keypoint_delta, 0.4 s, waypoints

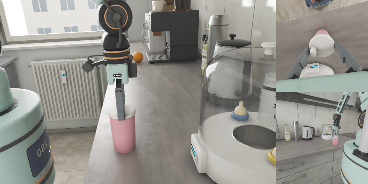R -56 265 566, 0 100 -1, -3 1 100, 70. Camera 377, -2 36 93, 100 5 0

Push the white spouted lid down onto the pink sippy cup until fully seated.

R501494499499500511500499492
